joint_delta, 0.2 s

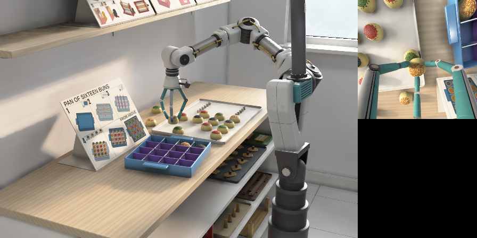R joints 123 24 -116 100 113 -73 7, 607 -61 85, 0 -1 -100, 51 86 0, 42, tips 0 -28 199, 24 14 199, -23 13 199. Torso joints 287. Base. Camera -609 1709 821, 53 -79 -33, -83 -55 0

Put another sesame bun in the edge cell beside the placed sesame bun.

R509450518534514520577485t500505499i492495498m508496498 T499 B500500500
